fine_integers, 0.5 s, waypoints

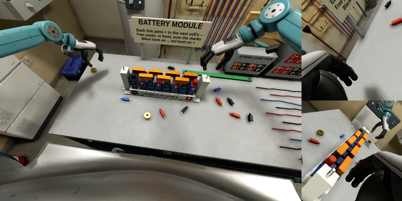R 545 -204 170, -2 1 -100, -3 100 1, 41, tips 15 19 124, 24 75 125, 7 75 125. L 575 372 106, -1 0 -100, -86 51 1, 47, tips 15 -16 124, 24 -78 126, 7 -77 126. Base. Camera 118 9 538, 51 7 -86, 14 -99 0
54480,-20447,17006,496,-31261,-175,4105,1489,1877,12417,2412,7488,12466,653,7476,12479,57498,37161,10597,15466,-27287,-70,4651,1480,-1589,12411,2421,-7753,12551,682,-7727,12556,0,0,0

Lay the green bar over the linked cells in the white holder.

61042,-26815,12945,-13162,-28499,-65,4107,1501,1857,12419,2408,7459,12463,657,7483,12475,60173,43306,5397,22096,-22348,-89,4617,1485,-1632,12475,2388,-7739,12579,681,-7746,12561,-22,-22,-2
